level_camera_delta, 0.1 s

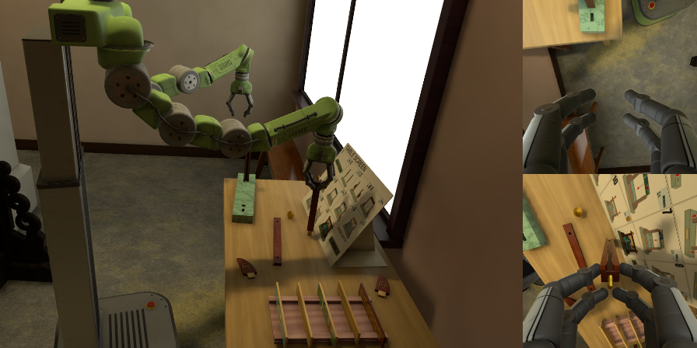R 237 619 1249, 0 100 0, 97 0 -26, 19, tips 18 -17 146, 18 18 147, -18 10 145, -18 -10 145. L -50 574 1823, 0 100 0, -100 0 3, 37, tips 18 27 146, 18 -27 147, -18 -27 147, -18 27 147. Base. Camera 842, 4 43 90, 100 -8 0

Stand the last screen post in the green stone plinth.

R500501499500500500485t500509497i500486495m500494498r500506498 L500500500500500500501t500500500i500500500m500500500r500500500 B500500500
